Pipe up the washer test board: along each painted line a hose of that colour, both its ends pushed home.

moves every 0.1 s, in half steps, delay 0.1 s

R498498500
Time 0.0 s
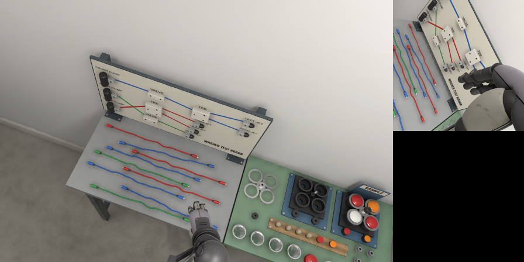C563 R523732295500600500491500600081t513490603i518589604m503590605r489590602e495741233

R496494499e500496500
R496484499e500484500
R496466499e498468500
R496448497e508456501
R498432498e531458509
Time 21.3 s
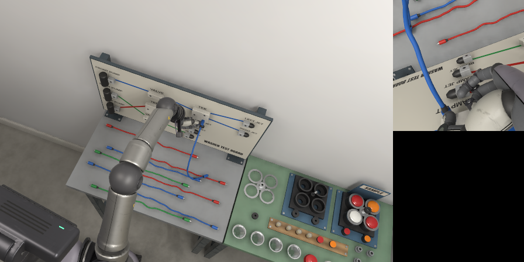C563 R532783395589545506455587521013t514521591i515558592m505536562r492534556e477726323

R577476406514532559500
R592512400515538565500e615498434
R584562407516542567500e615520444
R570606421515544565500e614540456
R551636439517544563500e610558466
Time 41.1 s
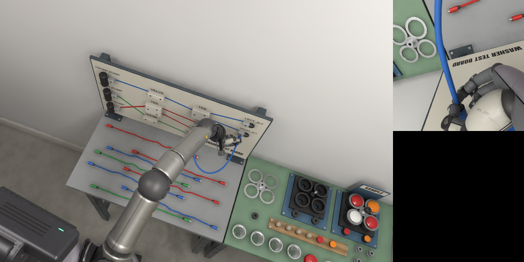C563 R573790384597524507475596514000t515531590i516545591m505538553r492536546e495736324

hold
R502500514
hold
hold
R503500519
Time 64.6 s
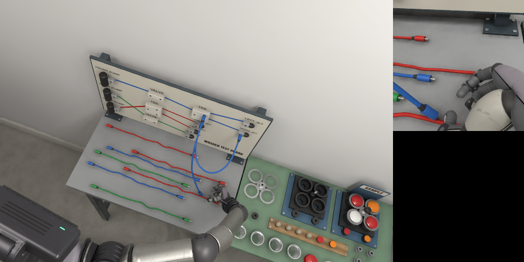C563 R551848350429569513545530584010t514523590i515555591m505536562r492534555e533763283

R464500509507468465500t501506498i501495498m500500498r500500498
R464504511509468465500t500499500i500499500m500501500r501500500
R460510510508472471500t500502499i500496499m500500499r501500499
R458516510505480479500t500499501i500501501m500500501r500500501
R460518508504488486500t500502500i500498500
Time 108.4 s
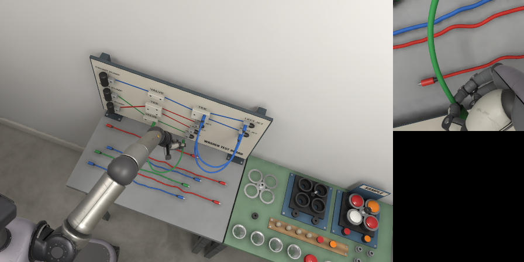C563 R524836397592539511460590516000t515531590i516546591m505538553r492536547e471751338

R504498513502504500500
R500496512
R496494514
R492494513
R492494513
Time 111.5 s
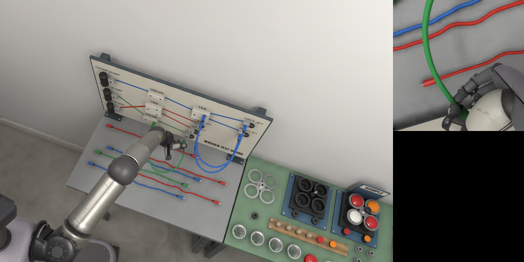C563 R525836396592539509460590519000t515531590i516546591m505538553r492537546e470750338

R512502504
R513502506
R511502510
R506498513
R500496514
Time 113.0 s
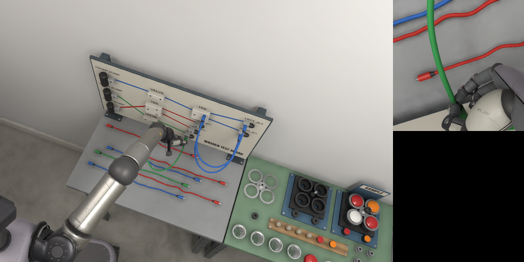C563 R525835400592539508460590518000t515531590i516546591m505538553r492537546e470754340

R497494518
R496492528
R499492536
R500494542
R502494541
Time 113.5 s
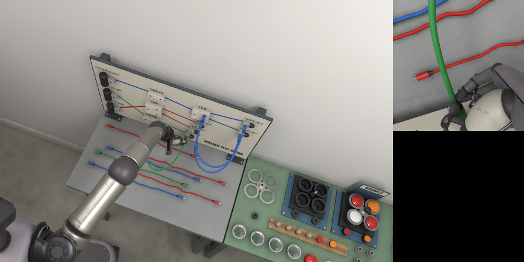C563 R525835402592539508460590518000t516531589i516546591m505538553r492537546e470757341

R502496531
R497494518
R495494505
R494494497
R493494491e506474487
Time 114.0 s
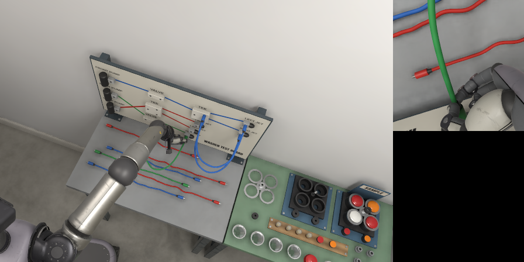C563 R525835402592539508460590518000t516531589i516546591m505538553r492537546e470756341

R491494491
R493494491
hold
hold
Ri503486490
hold
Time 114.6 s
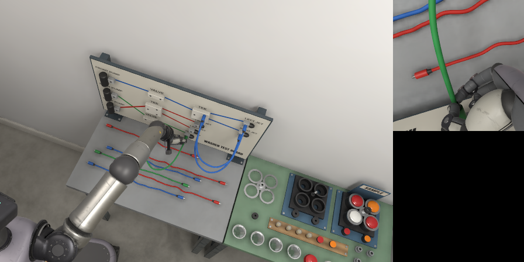C563 R525835402592539509460590519000t515532590i516547592m505538553r492537546e471753340

hold
Rt501509495i502490494m500500502r500499502
Rt500501498i500500497m500499506r500499504
Rt499494500i499506499r500498507
Rt500493500i499507499r500499506
Rt500493501i499507500m500500502r500499505
R498498500t500497501i500503501m500500502
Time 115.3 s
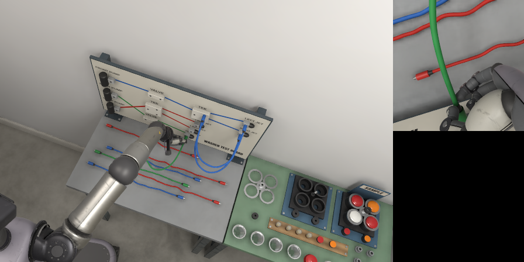C563 R525834401592539509460590519007t515525590i515553591m505537559r492534554e471753339

Rm500500504
hold
hold
R488492500t499496500i499504500
R479488503t500496500
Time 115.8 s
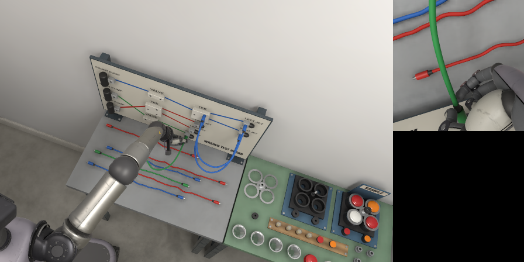C563 R524834401592539509460590519009t514524591i515555592m505536563r492534555e470753339

R471484506
R471480504500502500500t500499500
R476468500503506505500
R487452492507514509500
R502428472515532508500
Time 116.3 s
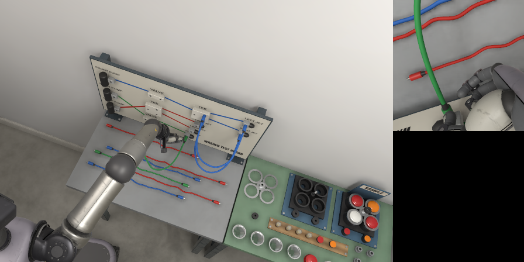C563 R520830402591541507459589521014t514521591i514558592m505536563r492534555e469749339

R518412448521550505500
R531420428528564500500
R536442418531572496500
R534476418535576497500
R530504422537578497500e491478491
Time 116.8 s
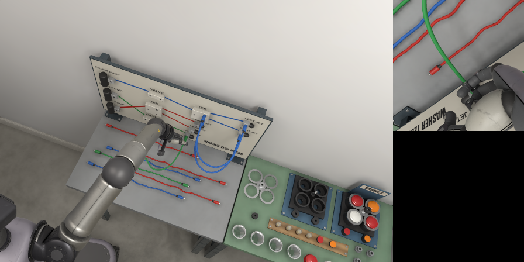C563 R525818389588543479472582550014t514521591i514558592m505536563r492534555e468738333

R525528427538576500500
R518544432540576502500
R513556439542574504500
R508564445544574506500
R505566454545572509500
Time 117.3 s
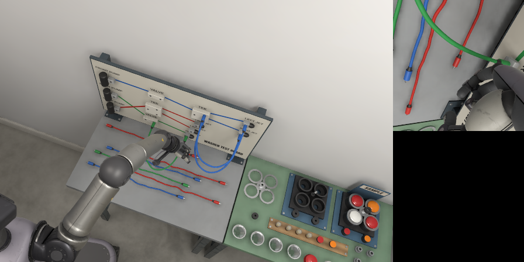C563 R529826375569554451503565576014t514521591i514558592m505536563r492534555e466738334

R501566464547570513500
R496560473548568517500
R494552483549568521500
R489546492549566523500
R488542498547562525500
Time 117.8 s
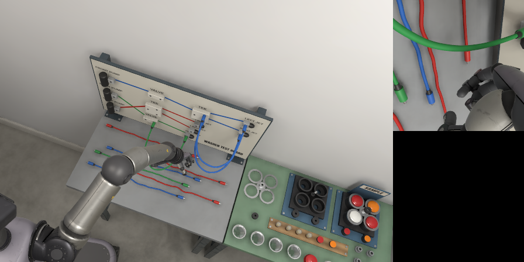C563 R528839370537576447535541584014t514521591i514558592m505536563r492534555e468742335

R488542498539556522500
R488542496532550519500
R489538494520538513500
R491530493511528510500
R493518495505516505500
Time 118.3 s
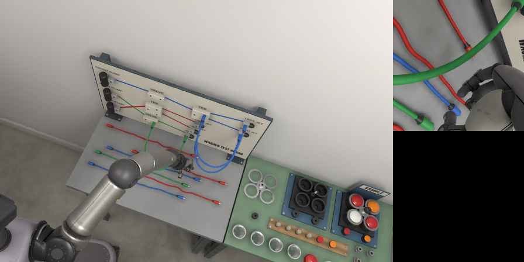C563 R525847370512589456557531577014t514521591i514558592m505536563r492534555e472746334

hold
hold
hold
hold
R498506498503494496500
R498512498505488491500
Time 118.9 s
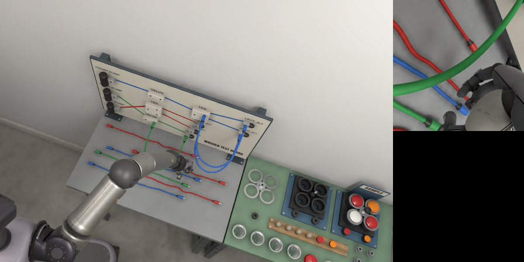C563 R525849370510590457559530575014t514521591i514558592m505537563r492534555e472746335

R502518510511478483500
R506518525513470478500
R508514540516466474500
R509512548516462472500
R511508552519462470500
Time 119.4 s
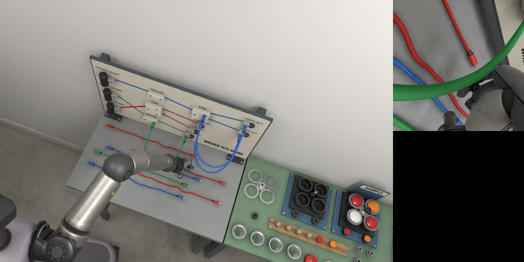C563 R527852374529590467547516587014t514521591i514558592m505537563r492534555e464751343

R510506554519462470500
R511504560516466474500
R515504565513472480500
R518504571508482487500
R519504574
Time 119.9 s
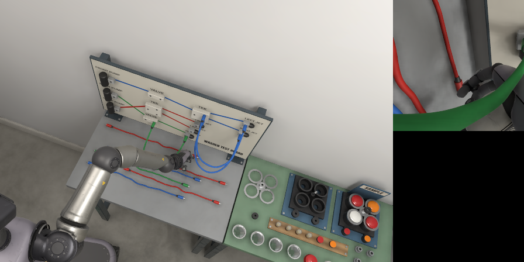C563 R530854387548586484529501596014t514521591i514558592m505537563r492534555e456762350

R517502563
R513500548t500504500i500496500
R510508530t500503499i500497499m500500499
R506520513t500503500i500497500m499500500
R501526504t500502499i500497499m500500499
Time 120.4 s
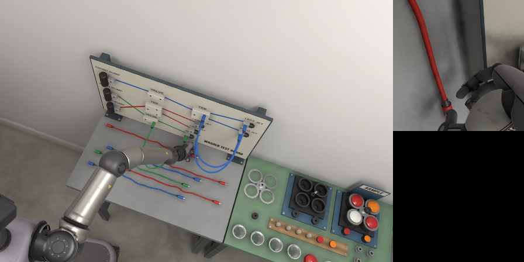C563 R534855396549586486527500596009t514524590i514555592m505536562r492534555e461767349

R500524500t501505498i501494497m500500498r500500498
R498516500t500499500i500499500m500500501r500499500
Rt501502499i501496499m500500499r500500499
Rt500498502i500502502m500500501r500500501
Rt500502501i500497501r500500501
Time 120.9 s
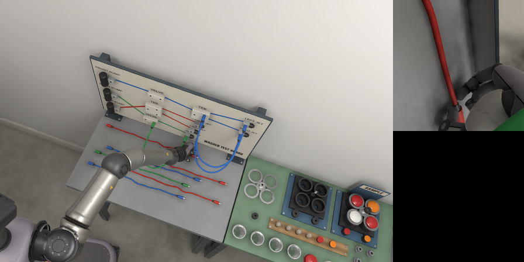C563 R534859396549586486528500596005t515526589i515551591m505536561r492534554e462770349

Rt500503501i500496501
Rt500504500
Rt500504500i501495500
Rt500503500i501495500
Rt500503500i501495500
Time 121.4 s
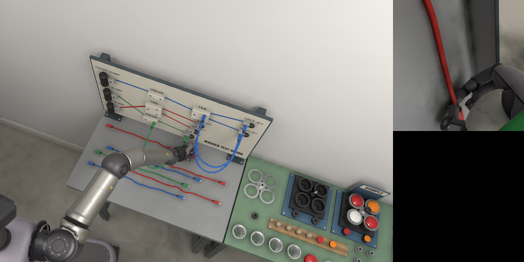C563 R534859396549586486528500596000t515530591i516547592m505536562r492534555e462770349

Rt500503498i500496498
Rt500508496i501492495m500500498r500500498
Rt501512494i502489493m500500497
Rt501511494r500500497
Rm500500497
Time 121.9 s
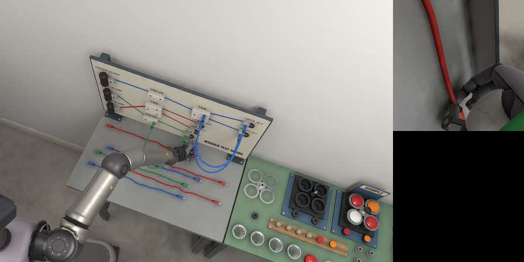C563 R534859396549586486528500596000t515531591i516546592m505536559r492534553e462770349

Rm500500497r500500498
Rr500500498
Rm500500497r500500498
hold
R499498496t501512493i502488492m500500498r500500498
R502492486500502502500t502514492i503486491m500501498r500500498
R506482473497504506500
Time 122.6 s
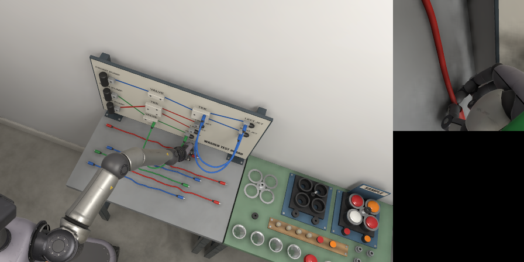C563 R534859396549586486528500596000t515531590i516546592m505537555r492534550e462769349

R514464443491506509500r500501498
R518446416482506512500t501510495i502489494m500501499
R517432383469506507500t500506497i501493496
R512424362457506504500t501507496i502492495r500501499
R502418353444506496500t501509495i502491494e515392440
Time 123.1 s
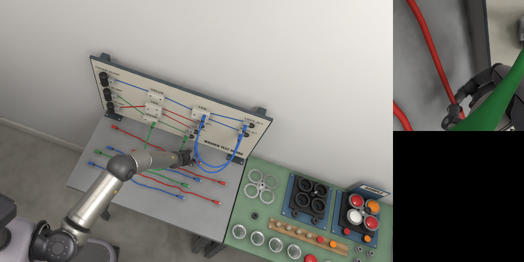C563 R537851382543587475531512594000t515531591i516546592m505538553r492535547e470753340

R492410349435508488500t501511494i502489493r500501500e486400456
R479400357430510484500t501512494i501488493e459408474
R465386369428512479500t501513493i501487492e440412483
R449370393432514482500t501514492i502486491
R435356418440514485500
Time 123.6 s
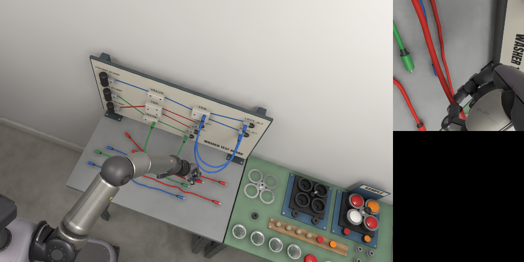C563 R535833354547565440538546580000t515531590i516546592m505538553r492536547e463735334

R426344451451512493500i503486490
R420338478460510500500
R421332504469506507500
R426330523474500510500e465438436
R441328542476492513500
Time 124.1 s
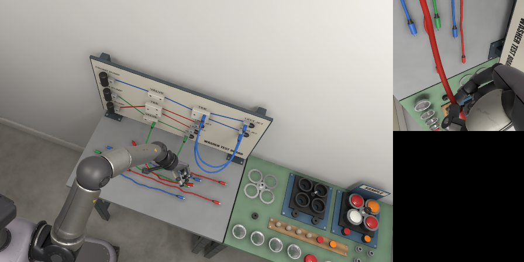C563 R521803347545543422544566561000t515531590i516546592m505538553r492536547e452719323

R460328555476484513500
R492332566472474510500
R524342570469464504500
R560358572464454497500
R588378572463444489500
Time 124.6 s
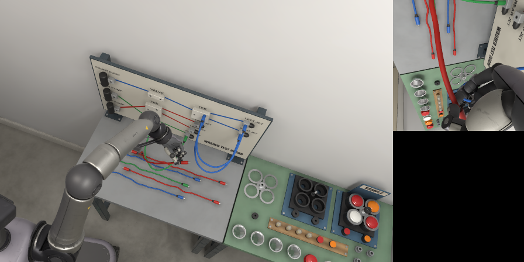C563 R518771358554532422531578554000t515531590i516546592m505538553r492536547e452717320

R609398569463438478500
R617416568466432471500
R607438568473428466500
R585458571479426465500
R537486578487422466500e498490486
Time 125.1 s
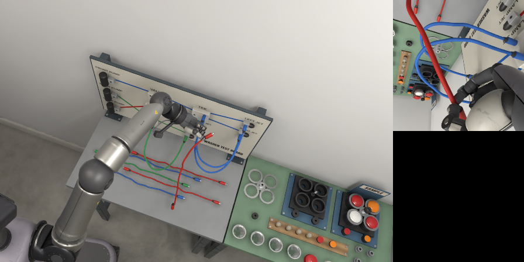C563 R540753372585507447522585547000t515531590i516546592m505538553r492536547e458723325

R484516584492422473500e474474482
R425546582494428483500t502515492e452466483
R384568574494438497500t502513493i503487492
R361586562493452509500t501508496i502491495r500501499
R357598552489464519500i502492495
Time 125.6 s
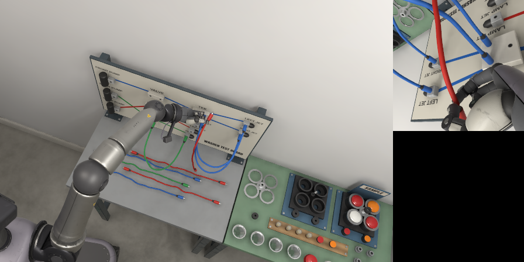C563 R534758389599493491511586551000t515531590i516546592m505538553r492536547e449718323

R360610542484474528500t501509495i502491494
R367618535479482535500t501511494i502489493
R374626530474488541500t501512493i501488492
R383632527471492546500t501513492i502487491
R393636527468494550500t502515492i503486491e547546539
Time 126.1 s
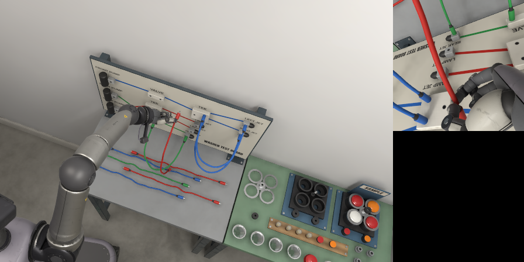C563 R508780398599512507486591540000t515531590i516546592m505538553r492537546e446719326

R403636530468492550500
R422622535473488545500t502513493i503487492
R442604540479482535500t501511494i502488493
R464572537487480522500t501510495i502490494
R480542529494480511500t501509496i502491495
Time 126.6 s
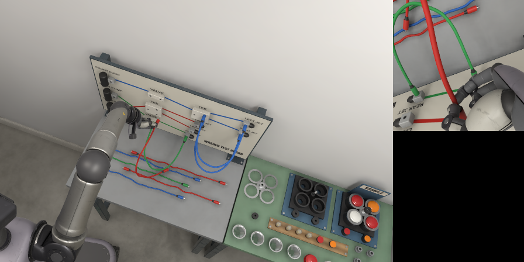C563 R492805404591541509458588521000t515531590i516546592m505538553r492537546e455730335

R491520519t501507497i501492496
hold
hold
hold
hold
